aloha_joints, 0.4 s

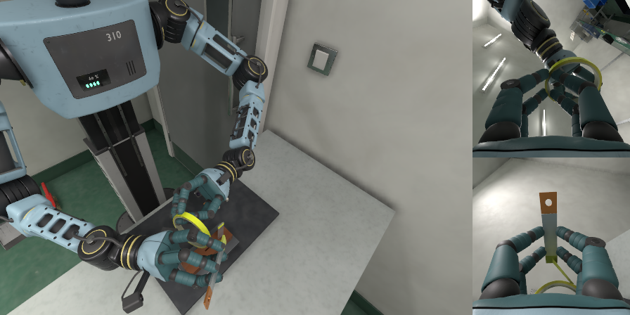R joints 14 20 -21 97 -61 12 -103, 621 -97 328, 80 56 22, 28 -2 -96, 14, tips 19 -16 130, 19 14 129, -19 15 130, -19 -15 130. L joints 58 34 -86 88 20 31 -15, 504 -80 307, 20 -97 16, 84 9 -54, 0, tips 18 7 130, 19 -10 130, -19 -12 132, -19 5 130. Torso joints 849. Base. Camera 713 -178 730, -43 51 -75, 72 70 6
[1.008, 0.587, -1.497, 1.542, 0.356, 0.549, -0.265, 0.00, 0.018, 0.007, 0.130, 0.019, -0.010, 0.130, -0.019, -0.012, 0.132, -0.019, 0.005, 0.130, 0.238, 0.356, -0.358, 1.693, -1.062, 0.215, -1.791, 0.12, 0.019, -0.016, 0.130, 0.019, 0.014, 0.129, -0.019, 0.015, 0.130, -0.019, -0.015, 0.130, 0.849, 0.000, 0.000, 0.000]

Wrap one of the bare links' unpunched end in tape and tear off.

[1.113, 0.564, -1.582, 1.361, 0.074, 0.579, -0.589, 0.00, 0.020, -0.012, 0.120, 0.017, 0.023, 0.105, -0.021, 0.019, 0.113, -0.021, -0.024, 0.109, 0.224, 0.416, -0.429, 1.785, -0.986, 0.068, -1.624, 0.00, 0.019, 0.000, 0.123, 0.019, -0.015, 0.113, -0.019, -0.015, 0.112, -0.019, 0.015, 0.112, 0.848, 0.000, 0.000, 0.000]
